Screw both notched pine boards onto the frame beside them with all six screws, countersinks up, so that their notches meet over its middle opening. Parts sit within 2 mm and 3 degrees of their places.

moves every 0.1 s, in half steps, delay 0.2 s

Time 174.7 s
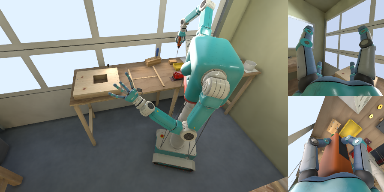C545 R604660630496600501507502400034t500476621i525500621m500525621r477500622e630563576 L468622398424448538564435540126t500573623i573500623m500427623r427500623e572682362

hold
R478496489500494500500
R454496479501488498500
R430496468499484497500
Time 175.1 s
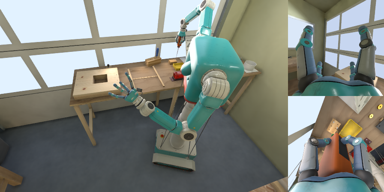C545 R604660629496600501507502400034t500476621i525500621m500525621r477500622e630563576 L468622398424448538564435540126t500573623i573500623m500427623r427500623e572682362

R414496459498478499500
R407494455500476500500
R409494455500474500500e491522516
R408496453500474500500e493536523
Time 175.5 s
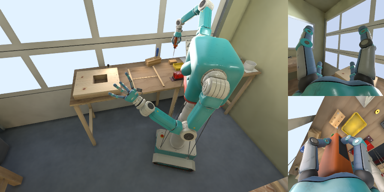C545 R590660623497600500519501402034t500476621i525500621m500525621r477500622e628563577 L468622398424448538564435540126t500573623i573500623m500427623r427500623e572682362

R407496455499474502500e489546528
R408496453499474502500
R411496456500474500500
R426496462500478500500
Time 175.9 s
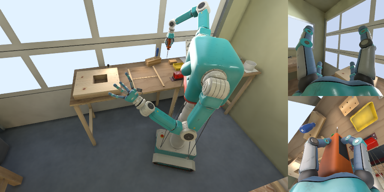C545 R570660613497600500538501407034t500476621i525500621m500525621r477500622e626570581 L468622398424448538564435540126t500573623i573500623m500427623r427500623e572682362

R446496473499484502500
R471494485t500530482m501458467
Rm501458467
R501496498m501458467
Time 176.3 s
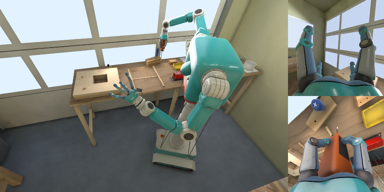C545 R553660605497600500552501415034t500476621i525500621m500525621r477500622e622584587 L468622398424448538564435540126t500573623i573500623m500427623r427500623e572682362

Rm501458467
Rm501458467 B500500501
Rm501458467 B501500508
Rm501458467r540500471 B503500522
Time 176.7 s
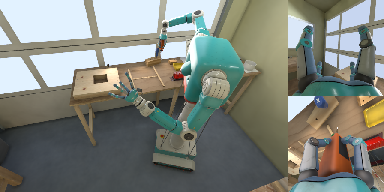C545 R552660605497600500553501415034t500476622i525500621m500524621r477500622e622586588 L468622398424448538564435540126t500573623i573500623m500427623r427500623e572682362

R501494498m501458467 L503498497 B504501538
Ri458500465m501458466 B505501552
R494496498m501458466 L499498497 B507502563
R497496497501498498500m501458466 L499498497 B508503570
